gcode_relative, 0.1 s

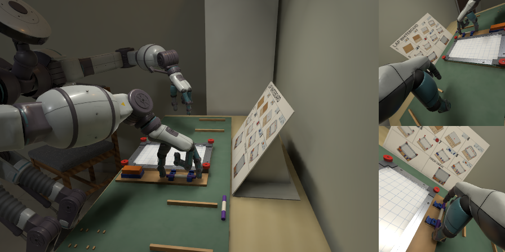R 776 -179 827, 1 0 -100, 100 1 1, 65, tips 21 2 153, 22 118 155, 9 56 79. L 704 261 906, -1 0 -100, -77 64 0, 49, tips 21 -11 153, 22 -106 155, 9 -54 92. Base. Camera 933 -871 1242, -16 93 -34, 99 16 -4

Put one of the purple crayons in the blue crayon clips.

T1 G91 G1 X0.0 Y0.0 Z1.0 A0.0 B0.0 C0.0 S74.8
T1 M100 (thumb) 0.0 -3.4 0.0
T1 M100 (index) 0.1 2.4 0.0
T1 M100 (middle) 0.0 -1.0 5.0
